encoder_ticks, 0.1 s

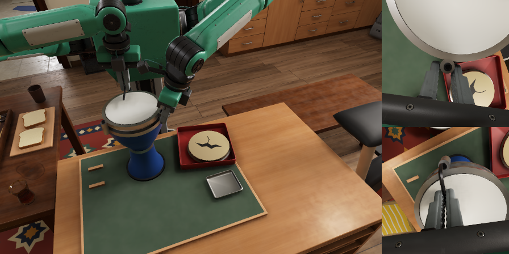R joints 113 29 -85 116 -62 97 -82, 421 -50 322, -5 -5 -100, 15 99 -6, 4. L joints 128 24 -123 100 -38 64 115, 530 49 269, -17 -30 -94, -88 48 1, 18. Torso joints 564. Base. Camera 1113 7 753, -72 14 -68, 23 97 -4
3332,2375,1081,3363,1342,3157,1113,4,3509,2318,654,3180,1615,2772,3356,18,564,0,0,2048

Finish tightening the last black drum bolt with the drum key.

3335,2380,1076,3366,1343,3153,1143,0,3510,2318,655,3179,1618,2774,3357,0,564,0,0,2048
